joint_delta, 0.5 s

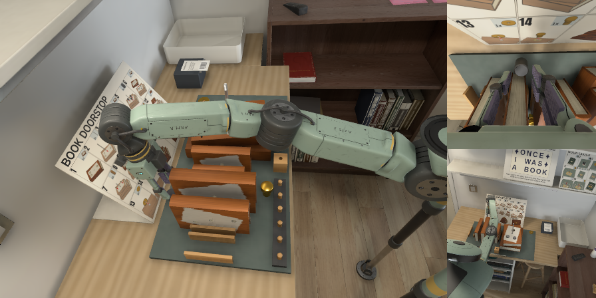R joints -7 103 -88 32 -80 113 22, 815 262 941, -19 -7 -98, 33 -94 0, 41. Torso joints 608. Base. Camera 424 522 1570, 37 -53 -76, -88 -47 -10

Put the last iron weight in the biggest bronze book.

R509482497522497481505500
